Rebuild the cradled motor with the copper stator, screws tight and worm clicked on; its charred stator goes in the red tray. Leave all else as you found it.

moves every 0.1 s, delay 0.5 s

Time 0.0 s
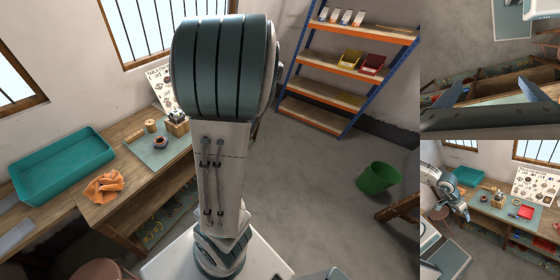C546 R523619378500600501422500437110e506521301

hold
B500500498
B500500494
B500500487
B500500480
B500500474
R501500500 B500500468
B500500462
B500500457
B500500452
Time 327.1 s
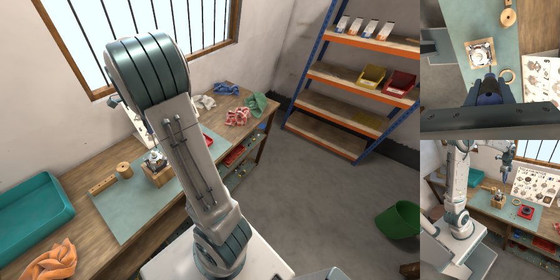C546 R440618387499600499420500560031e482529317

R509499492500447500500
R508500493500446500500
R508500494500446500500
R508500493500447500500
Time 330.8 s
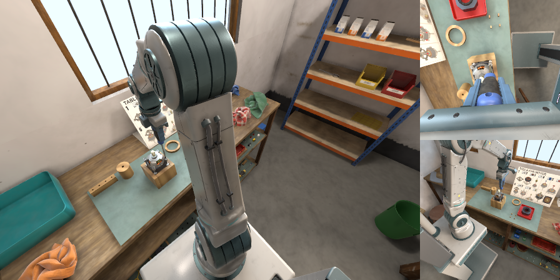C546 R452623377500600502551501414031e496524311

R500502500500523500500
R500502499500546500500
R500502499500554500500
R500502499500555500500
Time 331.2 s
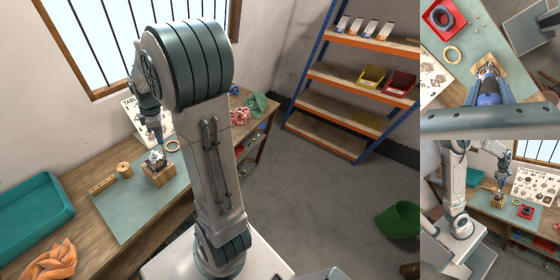C546 R452623376500600501525501403031e495524311

R500502499500555500500
R500502499500555500500
R500502499500555500500
R500502499500555499500
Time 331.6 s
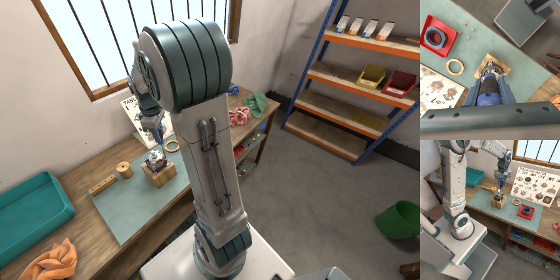C546 R452623376500600501472501404031e494524311

R499502500500555499500
R500502500499555500500
R500502500500555500500
R499502499500555499500
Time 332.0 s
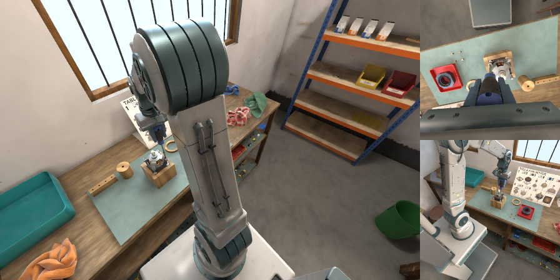C546 R452623376500600500411500455031e493524309

R499502500500555499500
R500502500499555500500
R500502500499555500500
R500502500499554499500
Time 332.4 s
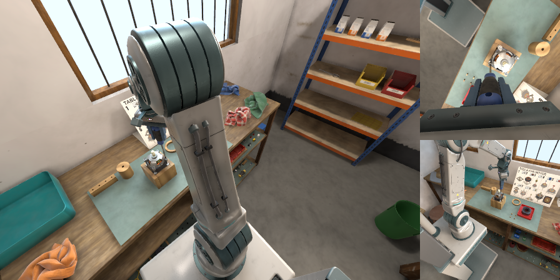C546 R452623375499600500410499544031e492524309

R499502500499555499500
R500501500500551500500
R500498500500532500500
R500494500499508500500
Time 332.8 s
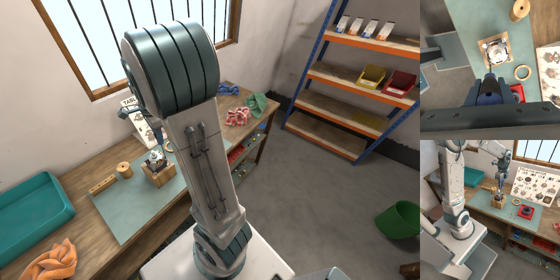C546 R451623376498600500462499592031e490524308

R501494500499480500500
R501497500500458500500
R501499499500449500500
R501500499500448500500
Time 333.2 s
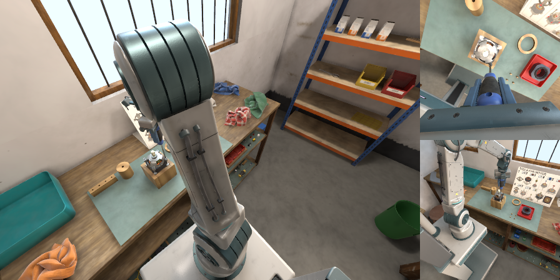C546 R451623376498600501528499596031e489524307

R501500499500448500500
R501500500500447500500
R501500500500447500500
R501500500500447500500
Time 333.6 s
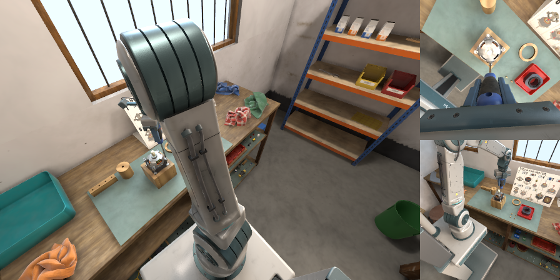C546 R452622376499600500477500597031e491524307

R501499500500447500500
R501499500500447500500
R501500501500447500500
R501500501500447500500
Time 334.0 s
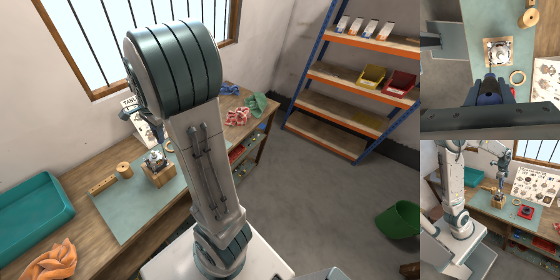C546 R452622375499600500415500552031e492524308

R501500501500448500500
R500500501500447500500
R500500501500447500500
R500499501500447500500
